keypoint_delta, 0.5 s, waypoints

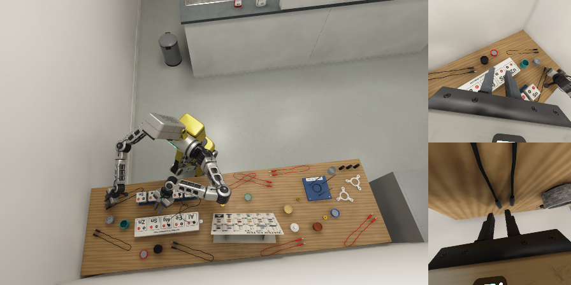R -870 1647 295, -68 65 -34, 44 0 -90, 23. L -400 1347 195, -49 64 -59, -77 0 64, 23. Base. Camera 2467, -5 91 42, 100 5 0

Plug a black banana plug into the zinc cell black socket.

R491525495500500498501500498 L500500500 B500500500
